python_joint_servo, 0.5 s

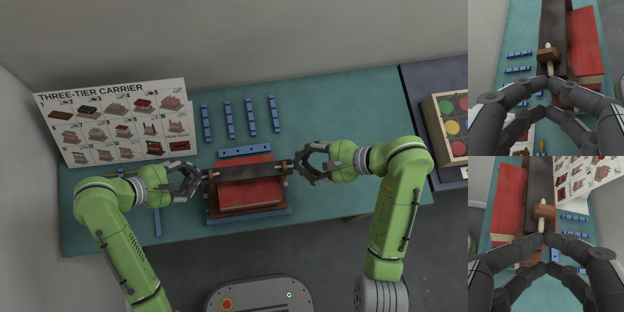R joints 15 -19 62 82 105 -141 56, 491 -121 273, 26 68 -69, 94 -1 34, 0, tips 18 -9 144, 18 5 145, -18 6 145, -18 -6 145. L joints 18 -31 89 55 97 -132 39, 495 144 274, 25 -68 -69, -94 0 -34, 0, tips 18 8 145, 18 -5 146, -18 -6 146, -18 6 146. Torso joints 775. Base. Camera 268 67 1235, 26 -3 -96, -14 -99 -1
right.servo_j([0.266, -0.331, 1.074, 1.433, 1.827, -2.461, 0.978])
right.gripper.move(0.000)
right.move_thumb(0.018, -0.009, 0.144)
right.move_index(0.018, 0.005, 0.145)
right.move_middle(-0.018, 0.006, 0.145)
right.move_ring(-0.018, -0.006, 0.145)
left.servo_j([0.322, -0.544, 1.556, 0.968, 1.691, -2.304, 0.679])
left.gripper.move(0.000)
left.move_thumb(0.018, 0.008, 0.145)
left.move_index(0.018, -0.005, 0.146)
left.move_middle(-0.018, -0.006, 0.146)
left.move_ring(-0.018, 0.006, 0.146)
torso.move(0.775)
base.move(0.000, 0.000, 0.000)

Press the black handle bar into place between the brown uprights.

right.servo_j([0.265, -0.346, 1.093, 1.438, 1.838, -2.472, 0.995])
right.move_thumb(0.019, -0.007, 0.142)
right.move_index(0.018, 0.000, 0.142)
right.move_middle(-0.018, 0.001, 0.142)
right.move_ring(-0.018, -0.001, 0.142)
left.servo_j([0.321, -0.566, 1.573, 0.981, 1.696, -2.311, 0.689])
left.move_thumb(0.018, 0.010, 0.145)
left.move_index(0.018, -0.004, 0.146)
left.move_middle(-0.018, -0.005, 0.144)
left.move_ring(-0.018, 0.005, 0.144)
